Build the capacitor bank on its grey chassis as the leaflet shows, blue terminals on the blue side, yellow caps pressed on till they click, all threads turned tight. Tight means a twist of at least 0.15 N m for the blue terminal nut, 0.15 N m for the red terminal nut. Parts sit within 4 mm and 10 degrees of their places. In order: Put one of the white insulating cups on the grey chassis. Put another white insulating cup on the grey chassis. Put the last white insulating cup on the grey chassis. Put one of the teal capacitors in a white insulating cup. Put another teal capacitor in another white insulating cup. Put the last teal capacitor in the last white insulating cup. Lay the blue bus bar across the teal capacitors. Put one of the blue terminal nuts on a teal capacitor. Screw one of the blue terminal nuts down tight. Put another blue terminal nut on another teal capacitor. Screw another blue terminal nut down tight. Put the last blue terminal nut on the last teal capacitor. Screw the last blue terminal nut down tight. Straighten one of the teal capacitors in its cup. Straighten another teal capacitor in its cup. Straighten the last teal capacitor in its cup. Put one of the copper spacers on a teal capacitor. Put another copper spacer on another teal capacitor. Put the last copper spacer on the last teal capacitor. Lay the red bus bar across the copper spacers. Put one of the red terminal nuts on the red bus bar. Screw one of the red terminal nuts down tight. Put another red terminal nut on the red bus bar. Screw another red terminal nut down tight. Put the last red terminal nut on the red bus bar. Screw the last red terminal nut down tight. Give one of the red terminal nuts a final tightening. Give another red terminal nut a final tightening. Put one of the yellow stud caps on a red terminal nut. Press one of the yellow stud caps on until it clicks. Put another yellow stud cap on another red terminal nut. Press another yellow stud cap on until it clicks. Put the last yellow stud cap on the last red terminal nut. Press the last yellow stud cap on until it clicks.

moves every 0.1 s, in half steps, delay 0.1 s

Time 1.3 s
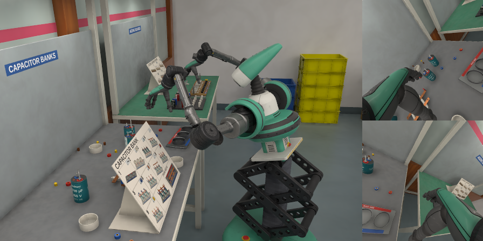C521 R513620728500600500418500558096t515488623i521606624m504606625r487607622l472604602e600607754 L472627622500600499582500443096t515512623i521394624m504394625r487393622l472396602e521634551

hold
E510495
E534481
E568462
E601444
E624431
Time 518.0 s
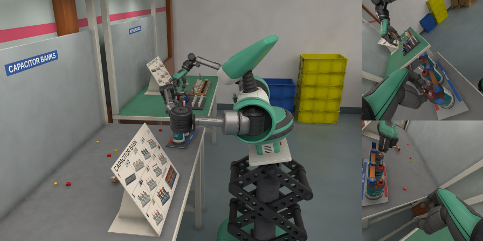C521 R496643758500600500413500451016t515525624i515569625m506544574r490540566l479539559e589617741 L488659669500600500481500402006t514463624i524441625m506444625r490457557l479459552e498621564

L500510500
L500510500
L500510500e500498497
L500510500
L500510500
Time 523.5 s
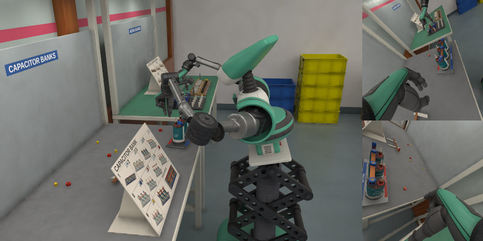C521 R496643758500600500413500451071t515488623i515604624m506544574r490540566l479539559e589617741 L481629608500600500534500406020t515471624i524435625m506436625r490460566l479461559e516610513

L486482389499472499500
L486484389497474500500
L486486389499476499500
L485494392500478500500
L485500397500480500500
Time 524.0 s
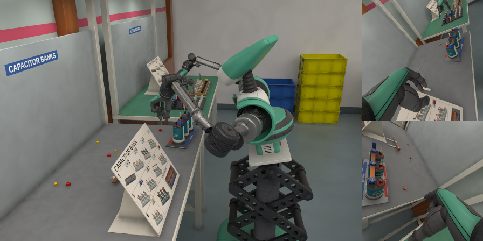C521 R496643758500600500413500451071t515488623i515604624m506544574r490540566l479539559e589617741 L478625580500600501555501416020t515471624i524435625m506436625r490460566l479461559e532615499

L488508419497484500500
L491512443497490500500
L496510471
L498504489
hold
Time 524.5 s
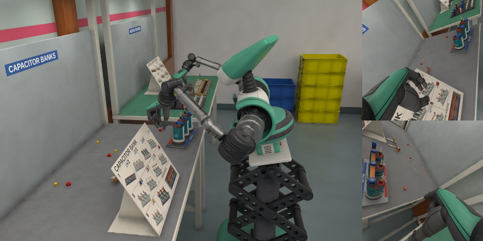C521 R496643758500600500413500451071t515488623i515604624m506544574r490540566l479539559e589617741 L476627564500600500563500422020t515471624i524435625m506436625r490460566l479461559e543618492

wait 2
B500505500
B500517500
B499532500
B499541500
B499540500
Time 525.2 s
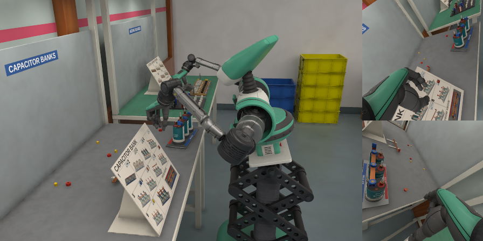C521 R495644754500600500413500451071t515488623i515604624m506544574r490540566l479539559e588617735 L475627559500600499562499422020t515471624i524435625m506436625r490460566l479461559e542618486

B499528500
hold
hold
hold
hold
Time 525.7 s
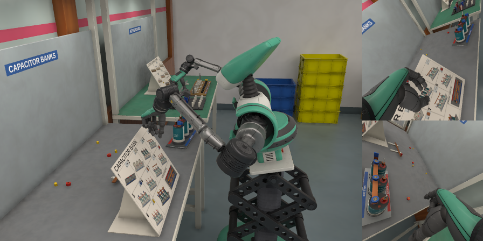C521 R493642740500600501413500451071t515488623i515604624m506544574r490540566l479539559e586617724 L473627546500600500563500422020t515471624i524435625m506436625r490460566l479461559e540618475

hold
hold
hold
hold
hold
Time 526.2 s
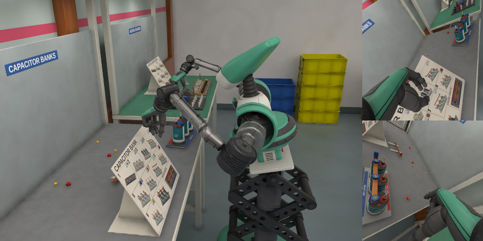C521 R493642740500600501413500451071t515488623i515604624m506544574r490540566l479539559e586617724 L473627546500600500563500422020t515471624i524435625m506436625r490460566l479461559e540618475

hold
hold
hold
hold
hold
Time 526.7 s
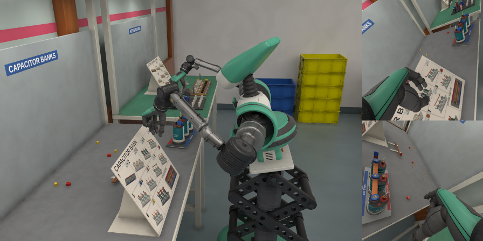C521 R493643741500600500413500451071t515488623i515604624m506544574r490540566l479539559e586617724 L473627546500600500562500422020t515471624i524435625m506436625r490460566l479461559e540618475

hold
hold
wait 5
R490498477499504501500t500508501i500496501
R477496451496510501500t500514501i500491501
R464494425494514500500t500514499i500488500
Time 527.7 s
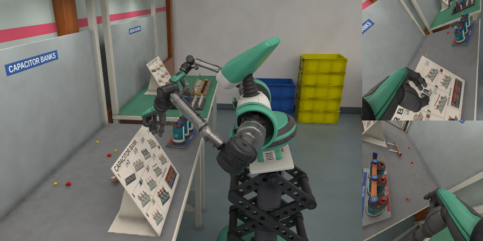C521 R492643738500600500412499453064t516493624i515599626m506544574r490540566l479539559e586617724 L473627546500600500562500422020t515471624i524435625m506436625r490460566l479461559e540618475

R458492409493518501500t500512494
R452492400493520501500t500512487i500497497
R453492397493520501500t500511485i499494490
R451494396493518501500t501510489i501489483
R451494398492520500500t501512494i501490485e468484494
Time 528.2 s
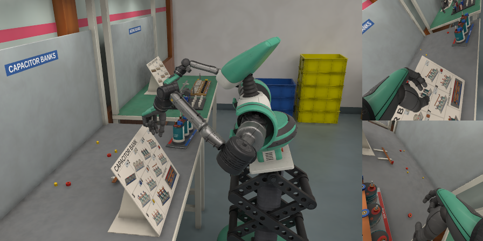C521 R481641714499600495405497468034t516515610i515584619m506544574r490540566l479539559e584617724 L473627546500600500563500422020t515471624i524435625m506436625r490460566l479461559e540618475

R451494399492520500500t501508498i501491492e464476490
R453492397490520501500i501490498
R453496397492520500500t500500499i501495500
R451496398492520500500t500499500i501495500
R451498399492520500500i500496500e443472479
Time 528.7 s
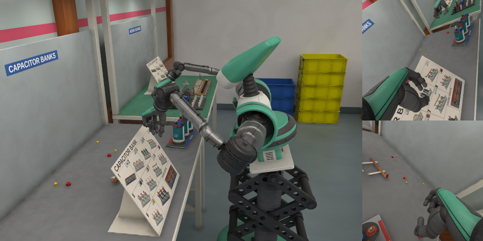C521 R467640685498599488401496487018t517523606i517569608m506544574r490540566l479539559e570611721 L473627546500600500562500422020t515471624i524435625m506436625r490460566l479461559e540618475

R454498399492520500500t500503500i500497500
R454498399492518500500t500504500
R451498399492518500500t500501499i500498499
R451502399492520500500t500503499i501495498m500500498r500500498l500500499e429468454
R451504399492520497500t500499500i500499500m500499500r499500500l500500501
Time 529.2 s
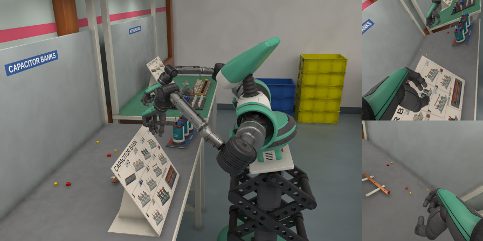C521 R456639661497598482400497502014t517526606i517566607m506544574r490540566l479539559e557605714 L473627546500600500563500422020t515471624i524435625m506436625r490460566l479461559e540618475

R453506397492520497500t500502500i500499500m500500499r500500499l500499500
R454510399492520497500t500501501i499503501m500500501r500500501l500500501
R453512400494516500500e433488432
R451516401496510501500e434490425
R452522400497504500500e440496422
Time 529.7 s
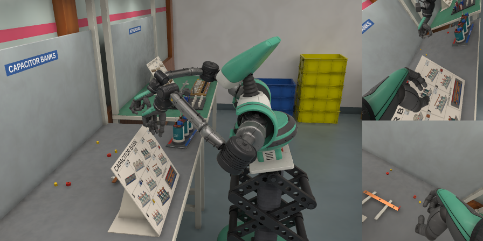C521 R444642635496597477402500518012t517528607i517566608m506543574r490540566l478539560e539600698 L473627546500600500562500422020t515471624i524435625m506436625r490460566l479461559e540618475

R454526401e443504419
R455536403e445510415
R456544407
R459558413
R461568422
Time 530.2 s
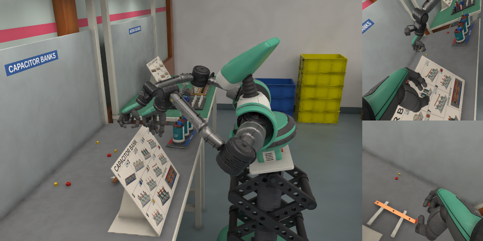C521 R432652608496597476402501519012t517528607i517567608m506543574r490540566l478539560e522603672 L473627546500600500563500422020t515471624i524435625m506436625r490460566l479461559e540619475

R468584435
R474594448e477548439
R482600465e482550454
R488596478e489546467
R493584490
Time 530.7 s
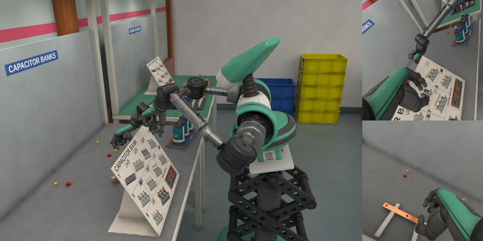C521 R426676595496597476402501519012t517528607i517567608m506543574r490540566l478539560e517616658 L473627546500600500562500422020t515471624i524435625m506436625r490460566l479461559e540618475

R496560496
R499534501
hold
hold
hold
R497516500
